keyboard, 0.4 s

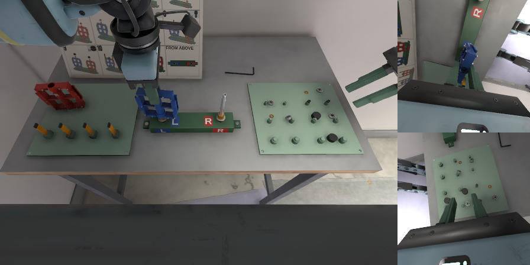R 370 344 300, -62 79 0, 0 -1 100, 36. L -94 312 276, -1 100 1, 6 1 -100, 22. Base. Head 0 60. Camera 437, 0 87 50, 100 0 0

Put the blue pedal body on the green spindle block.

L> f7 x22
